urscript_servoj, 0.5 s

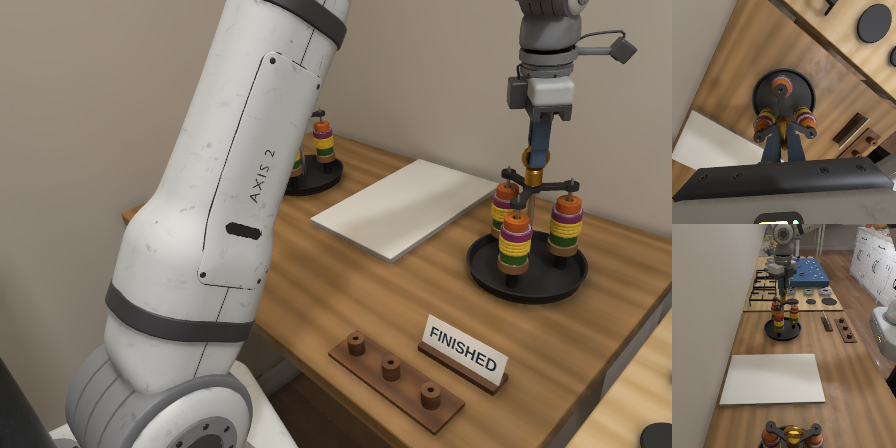R joints -12 30 83 0 67 -129, 634 122 1064, -1 0 -100, -63 -78 0, 8. Torso joints 500. Base. Camera 72 -319 1393, 39 76 -52, 85 -52 -11
servoj([-0.2089, 0.5251, 1.4486, 0.0037, 1.1735, -2.2533])
rq_move(237)
set_torso([0.500])
set_base([0.000, 0.000, 0.0000])

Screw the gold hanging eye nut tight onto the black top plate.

servoj([-0.2113, 0.5243, 1.4516, 0.0062, 1.1651, -1.0756])
rq_move(252)
